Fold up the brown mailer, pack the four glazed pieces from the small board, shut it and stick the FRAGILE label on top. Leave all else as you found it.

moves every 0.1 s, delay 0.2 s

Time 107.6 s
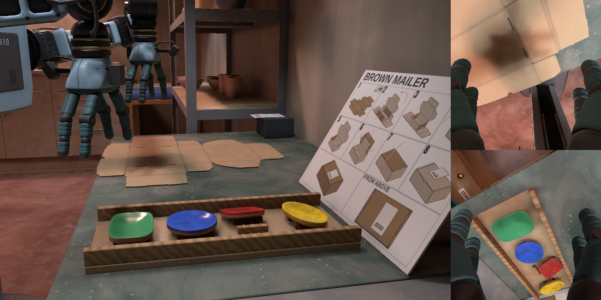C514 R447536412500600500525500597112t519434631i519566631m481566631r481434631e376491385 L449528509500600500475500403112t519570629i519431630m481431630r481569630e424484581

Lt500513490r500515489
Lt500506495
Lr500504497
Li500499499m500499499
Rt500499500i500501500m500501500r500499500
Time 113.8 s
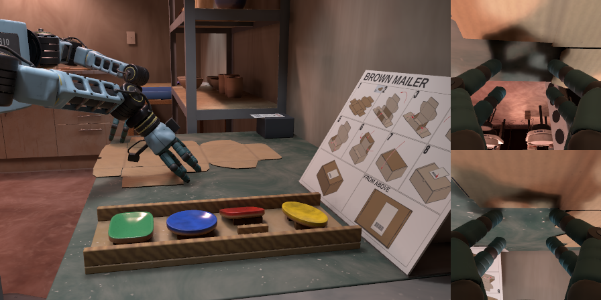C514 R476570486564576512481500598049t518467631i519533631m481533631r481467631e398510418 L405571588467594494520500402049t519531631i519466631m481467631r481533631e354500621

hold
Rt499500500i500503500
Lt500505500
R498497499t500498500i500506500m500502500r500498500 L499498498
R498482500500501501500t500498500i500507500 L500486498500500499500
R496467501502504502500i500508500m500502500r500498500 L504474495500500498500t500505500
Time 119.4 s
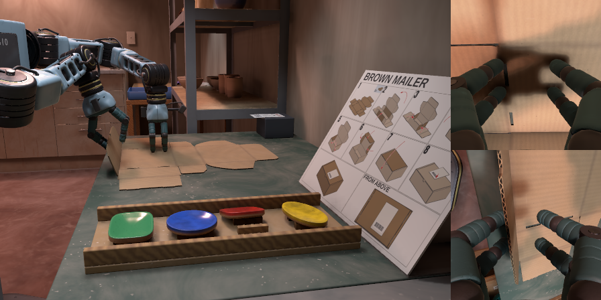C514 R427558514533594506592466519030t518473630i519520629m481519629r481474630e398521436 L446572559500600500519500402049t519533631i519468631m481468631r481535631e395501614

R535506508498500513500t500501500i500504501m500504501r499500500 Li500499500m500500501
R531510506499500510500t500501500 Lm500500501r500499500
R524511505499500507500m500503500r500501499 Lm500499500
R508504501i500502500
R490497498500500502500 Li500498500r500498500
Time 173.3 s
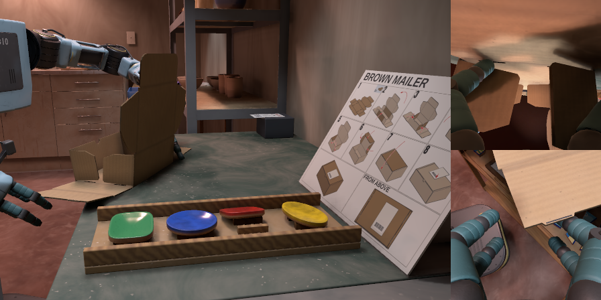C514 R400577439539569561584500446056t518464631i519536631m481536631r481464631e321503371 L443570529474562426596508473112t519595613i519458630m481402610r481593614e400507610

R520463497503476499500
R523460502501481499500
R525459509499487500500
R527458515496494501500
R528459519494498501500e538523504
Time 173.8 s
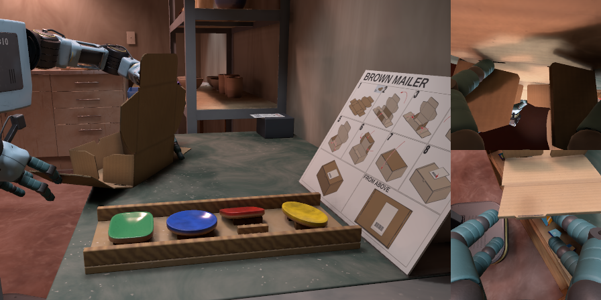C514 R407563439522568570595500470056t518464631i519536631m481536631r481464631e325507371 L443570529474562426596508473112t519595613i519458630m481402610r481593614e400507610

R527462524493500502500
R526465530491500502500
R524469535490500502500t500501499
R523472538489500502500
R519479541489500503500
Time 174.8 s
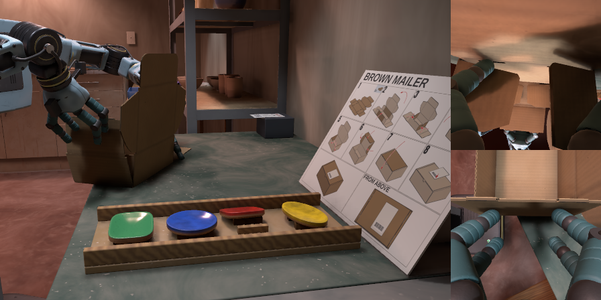C514 R424543463515584552597497477055t518465630i519536631m481536631r481464631e364521381 L444570529474562426596508473112t519595613i519458630m481402610r481593614e400507610

R505511511489476478500i500501501
R505509506489475478500
R505507504488474478500
R505506503488474478500i500499500
R505505503487474478500i500498500
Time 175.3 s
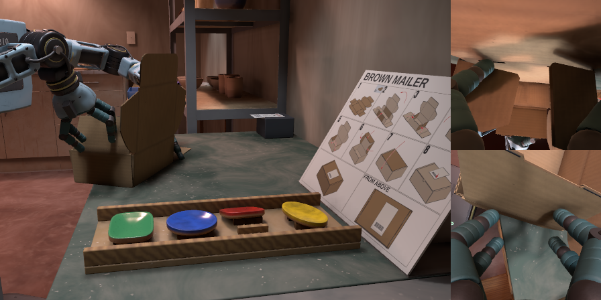C514 R427547468525586545595469507058t518463631i519538632m481536631r481464631e370523386 L443570529474562426596508473112t519595613i519458630m481402610r481593614e400507610

R506505503487474478500
R506504504485474479500
R506503505484474479500i500498500
R506502506483475480500e507493501
R506502506483475480500
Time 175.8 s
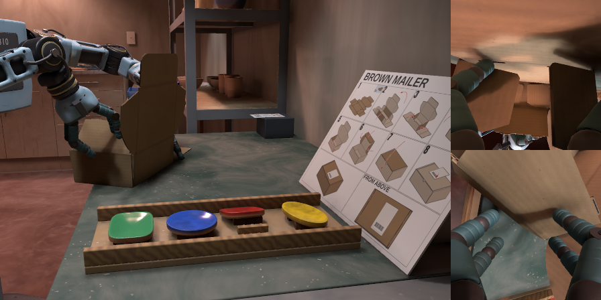C514 R430549469535585540573448545057t518463631i519537631m481536631r481464631e370522386 L443570529474562426596508473112t519595613i519458630m481402610r481593614e400507610

R507502507483476480500
R506504508483477479500
R503510512480483478500i500499499
R499515515479489478500
R497513514484495483500
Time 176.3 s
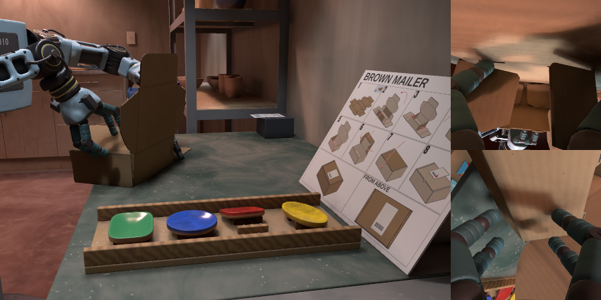C514 R433550472547581534538446575056t518463631i519536631m481536631r481464631e373520386 L443570529474562426596508473112t519595613i519458630m481402610r481593614e400507610

R498508509490498490500
hold
Ri500500501
hold
Ri500501501
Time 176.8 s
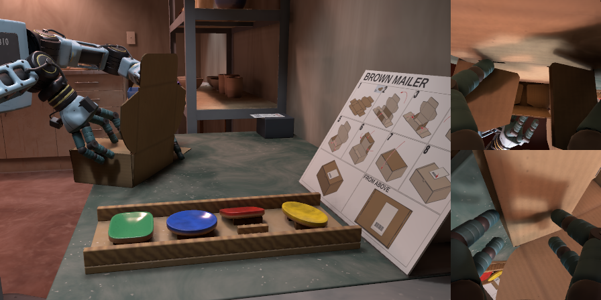C514 R433553476559577525523455586055t518463631i519535630m481536631r481464631e376522390 L444570529474562426596508473112t519595613i519458630m481402610r481593614e400507610

hold
R499502500t500505500i500495500m500495500r500505500
R500511500496501499500i500495500
R500521500492501498500t500505500m500495500r500505500
R500527500488502498500t500499500m500495500r500505500
R499528500487502498500i500499500m500495500r500505500
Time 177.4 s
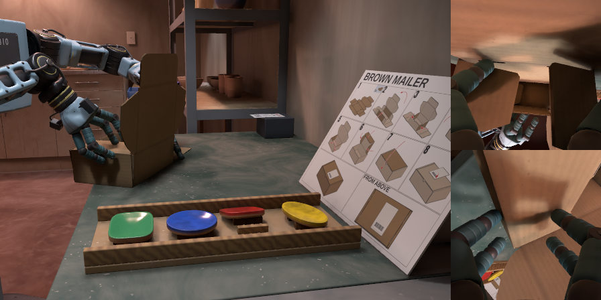C514 R433555476559577523524456587052t518467631i519535631m481532631r481468631e377522391 L444570529474562426596508473112t519595613i519458630m481402610r481593614e400507610

R499525499486502498500i500501500m500495500r500505500
R498520499486502497500i500501500m500495500r500505500
R498514498486502497500m500495500r500505500
R498508498486502497500i500499500m500495500r500505500
R498504498486502497500i500499500m500499500r500505500
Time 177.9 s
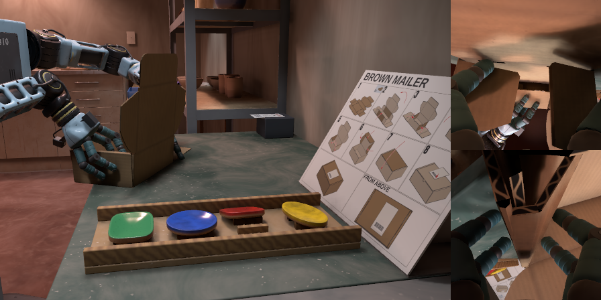C514 R433564475562578508524471592055t518466631i519536631m481526631r481474631e380525396 L444570529474562426596508473112t519595613i519458630m481403610r481592615e400507610

R497502498486501498500r500505500
R498502497486501499500r500505500
R498501497487501501500r500505500
R498501497487500503500i500499500r500505500
R499501497488500503500r500505500
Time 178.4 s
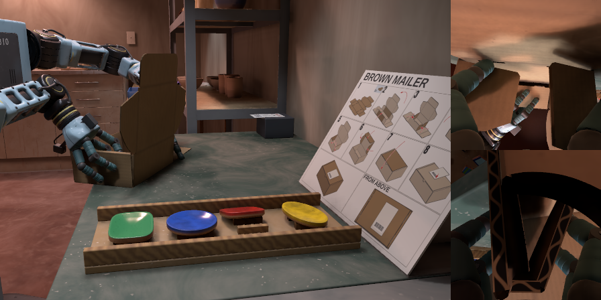C514 R432566474565576493526487596055t518465631i519537631m481525631r481482631e385526402 L444570529474562426596508473112t519595613i519458630m481403610r481592615e400507610

Ri500499500r500505500
R499501498495500501500t500507499i500490499m500489497r500509497
Rt500521495i500469493m500470488r500526486
Rt500531489i500454481m500457475r500539472
Rt500527488i500458478m500459473r500540468
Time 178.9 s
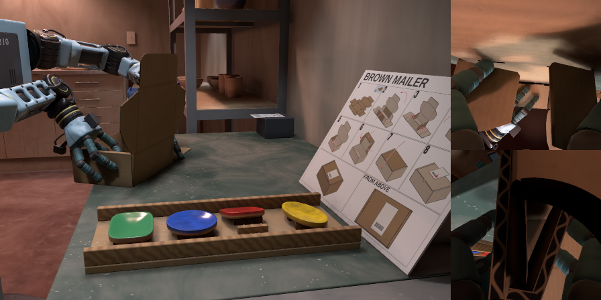C514 R432566473563576484526499597047t518469631i519533631m481522631r481486631e388525406 L444570529474562426596508473112t519595613i519458630m481403610r481592615e400507610

R499499501t500514493i500472484m500467476
Rt500508497i500479488m500470478
hold
Rt500505498i500482491m500473482r500535474
R498500503498500501500t500501500i500489495m500479487r500529481
R497501504496500501500t500498501i500494497m500483490r500525484e506497508
R497503504495500502500t500496502i500497499m500486493r500522487
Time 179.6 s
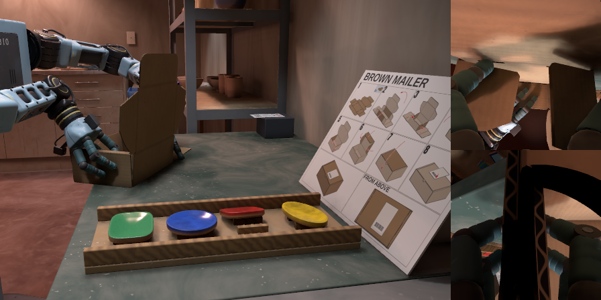C514 R432566473562576483527500596004t518490625i519510625m481509627r481490629e388525406 L444570529474562426596508473112t519595613i519457630m481403610r481592615e400507610

R497504503494500502500t500495502i500500501m500489495r500520489
R498506503495499502500t500495502i500501501m500491496r500519491
R498508502496499501500t500496501i500502501m500492496r500518491
R498509502497499501500t500497501i500502501m500493497r500517492
R498510502i500502500m500494497
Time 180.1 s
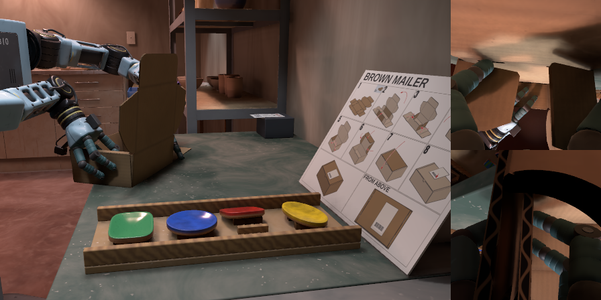C514 R432567473561576477528506596011t518484628i519511627m481509627r481489629e390524410 L443570529474563426596508473112t519595613i519457630m481403610r481592615e400507610

R498511502t500498500i500502500r500516492
R499511501i500502500m500495498r500516493
R499511501t500499500
R499511501r500516493
Ri500501500m500496498r500515493
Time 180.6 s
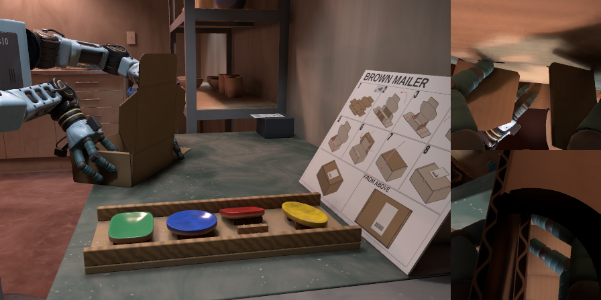C514 R431568473560577475528509596017t518480628i519514627m481509627r481489629e391524411 L443570529474563426596508473112t519595613i519458630m481403610r481592615e400507610

hold
hold
Li500503502r500498502
Li500505503r500497503
Li500507503r500495504
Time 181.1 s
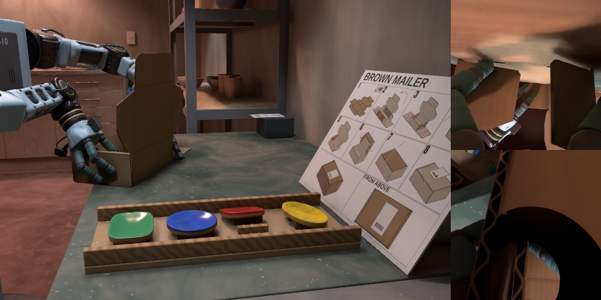C514 R431569473558578476528509596019t518480628i519515627m481509626r481488629e390525411 L443570529474563427596508473112t519595613i519458630m481403611r481591616e400507610

Li500508503r500492506
Li500509502r500490508
Li500510501r500489508
hold
hold
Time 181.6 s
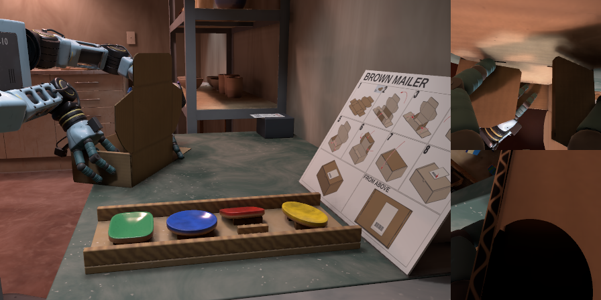C514 R431569473558578476528509596019t518480628i519515627m481509626r481488630e390525411 L443570529473564428596509473112t519595613i519459633m481405612r481590617e400507610

hold
hold
hold
hold
hold
hold
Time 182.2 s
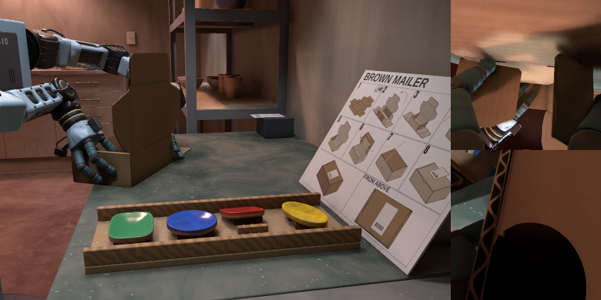C514 R431569473558578476528509596019t518480628i519515627m481509626r481488630e390525411 L443570529474564428596509473112t519595613i519459633m481405612r481588618e400507610

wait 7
R499506500504499495500 L499502498
R499504501508499494500t500508497i500488495m500485492r500526485 L499498499
R499502500t500518492i500474486m500472481r500538472 L501496505
R499500501505499495500t500518492i500475486m500471480r500539470 L503494511i500501498r500502499
Rt500511495m500472480 L503494512i500495497r500505497
Ri500481489m500471479 Li500493496r500507494
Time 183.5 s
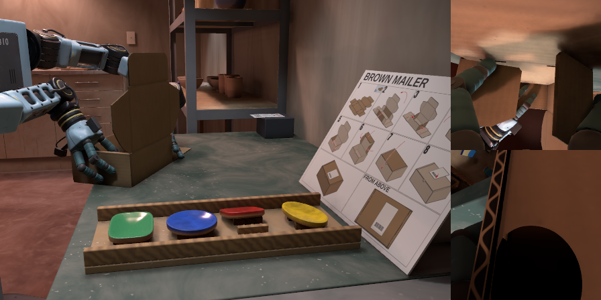C514 R431569473559578480529503596005t518487626i519509625m481508626r481489629e389525408 L443570530474564428596508473112t519595613i519460633m481405613r481587619e400506611

Li500498499r500502498
Li500502500
Ri500481488 L499500500r500498501
Rm500471478
hold
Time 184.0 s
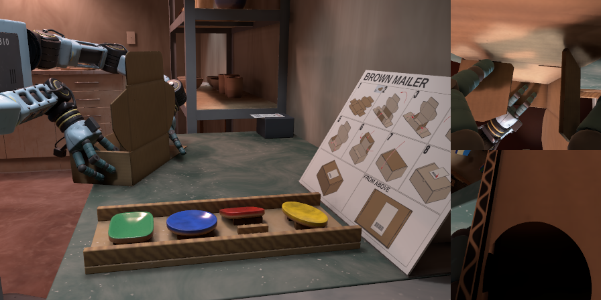C514 R431568474561577482528501596004t518488625i519508625m481508626r481489629e389525408 L444568533475565428596507472112t519595613i519458630m481407614r481591616e398506612

hold
hold
L499501499
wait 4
R511501494500498499500 L510498503502498498500t500486509i500504501m500512508r500489507
R524501489500496499500 L521496506504496497500m500513508
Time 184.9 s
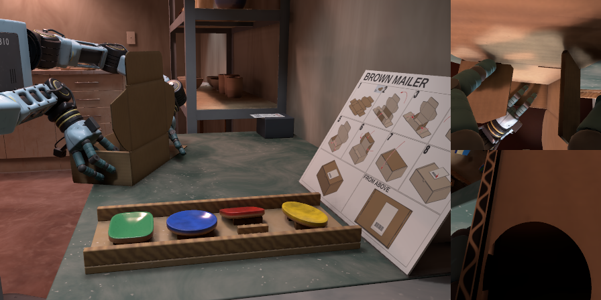C514 R431568474561577482528501596004t518488625i519508625m481508626r481489629e389525408 L444569533475565428596507472112t519595613i519460631m481407614r481589617e398506612

R535501484500494499500t500510496 L530495508506494496500t500488507i500503500m500512507r500489506
R540501482500493498500 L533494508506494495500t500489507m500511507r500492505
R542501481500493498500 L533495509507493495500t500489508m500511508r500489507e510496494
R542501481500493498500t500510495 L532494509507493495500t500488508m500512508r500487507
R542501481500493498500 L531494510507493495500t500487505m500514506r500486505
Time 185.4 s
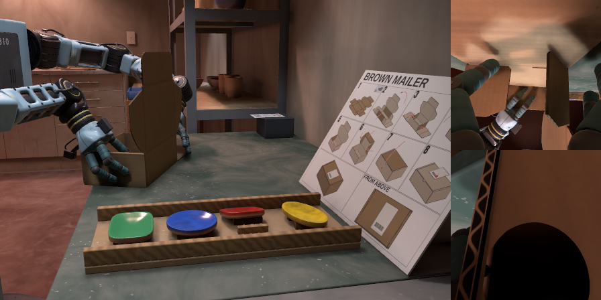C514 R441568470561578486522501598004t518488626i519508625m481508626r481490629e388523404 L453567535481570431597504478097t519577625i519464631m481422624r481577625e400505610

R542500482500493497500 L530494508507493495500t500485502m500515503r500486502
R542500482501493497500e500490494 L528496502505493497500t500488500m500513501r500488501
R542500482501493497500 L526497495503493498500t500489500m500513500r500488500
R542500482501493497500m500470477 L524499489501493499500t500488500m500512500r500488500
R540500483500494497500 L522499487501494499500t500488500m500512500r500488500
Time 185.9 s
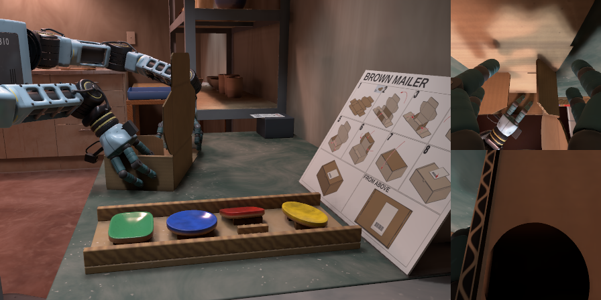C514 R457569464562578491513501599004t518488626i519508625m481508626r481490629e387519401 L466566538491576436599500487076t519556631i519464631m481442631r481557631e404504608

R530500487500495497500 L516499490t500488500m500512500r500488500
L509499493t500489500m500512500r500488500
R507500496 L503499497500498500500t500495500m500505500r500495500
L500499498500499500500t500496500m500505500r500495500
L499500499i500503500
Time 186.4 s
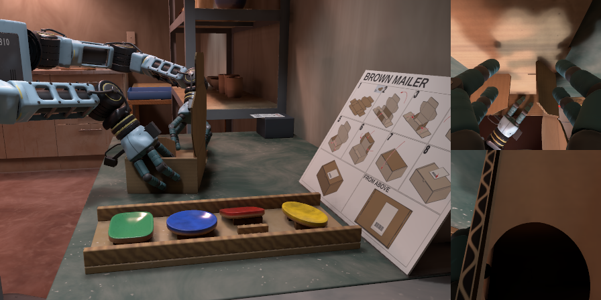C514 R469569459562578495507501600004t518488626i519508625m481508626r481490629e388517401 L473565535496577436600500493059t519538631i519464631m481459631r481540631e409505604

Lt500493499i500512499m500511499r500489499
R500501499501500498500 L497500499t500497500i500504500m500504500r500496500
R500502499 L491499497500497500500t500501500i500497500m500501500r500501500
R500504499 L485499494500495500500m500497500r500503500
L483499486500495500500m500498500
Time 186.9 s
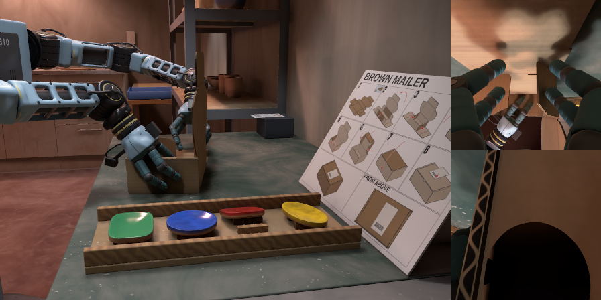C514 R470568459563578495507501600004t518488626i519508625m481508626r481490629e388517401 L473566535496577436600500494047t519533631i519470631m481466631r481533631e409505604

L485500478r500501500
L488500472501498500500
L491499468503499500500e511497491
L493498465e514496488
L494498462
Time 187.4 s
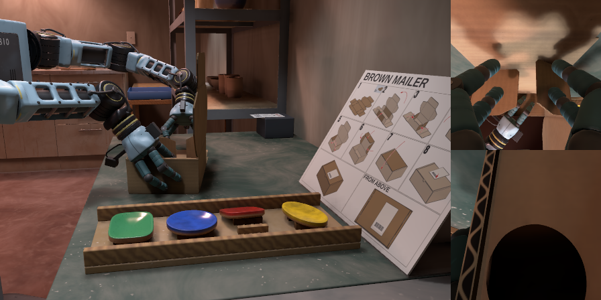C514 R470569459562578495507501600003t518488626i519508625m481508626r481490629e388517401 L468566528499577436600500499055t519536631i519464631m481464631r481536631e407505606

Rr500538471 L496499460502501499500
L498499460501501499500r500501500
L503498464501500496500
L508497470500500494500
L513495480500500490500m500499500
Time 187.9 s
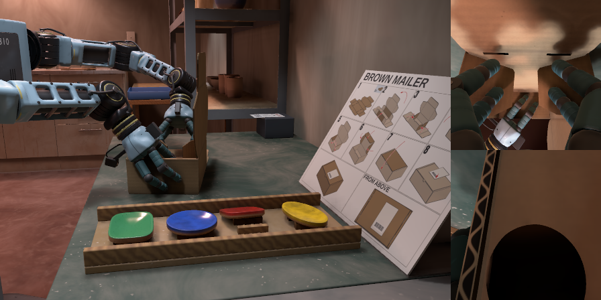C514 R470569459562578495507501600003t518488626i519508625m481508626r481490629e388517401 L466565514500579438600500499055t519536631i519464631m481464631r481536631e412504601

Rt500509496 L516494488499500488500
L513495494499500490500
L507497499
L496500510500500502500
L486503523501500509500
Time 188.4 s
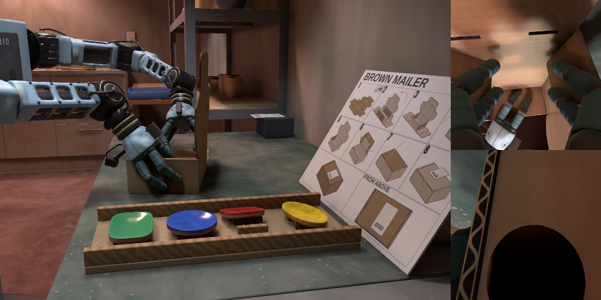C514 R470569458562578495507501600004t518488626i519508625m481508626r481490629e388517401 L471564508509578438599488499055t519536631i519464631m481464631r481535631e416504597

L483503538501500512500
L484502549500500511500
R500501499503499497500m500470476 L490499558
R500500498505499497500 L494495564498500504500
R500500497507500497500 L498488568495500502500
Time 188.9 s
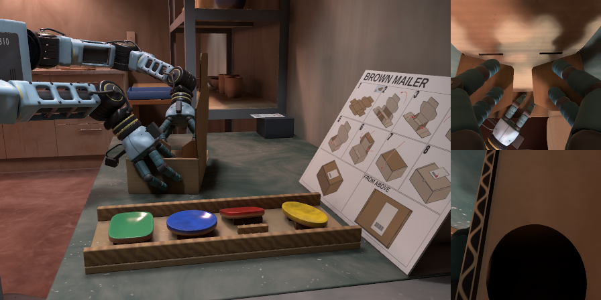C514 R470569459562578495507501600004t518488626i519508625m481508626r481490629e388517402 L467565519501579438600497499055t519536631i519464631m481464631r481536631e412504602

R500500496508500497500r500537471 L499484570493500501500
R500500496509500497500 L500488572493500500500
R500500496509500497500 L500496573495500500500
R500500496509500497500 L500506573498501500500
R500501496509500497500 L500513568501501500500
